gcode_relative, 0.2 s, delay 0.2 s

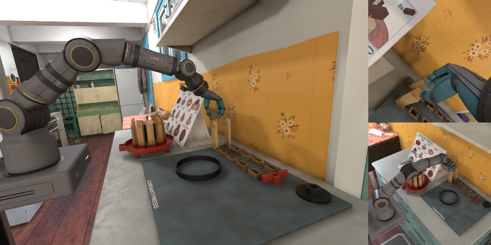R 683 -9 152, 5 0 -100, 100 0 5, 18, tips 13 24 105, 18 55 106, 4 54 105. Base. Camera 357 -641 282, 29 93 -20, 95 -31 -8

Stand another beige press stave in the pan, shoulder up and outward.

G91 G1 X-1.3 Y-1.3 Z-12.6 A0.0 B0.0 C0.0 S17.8
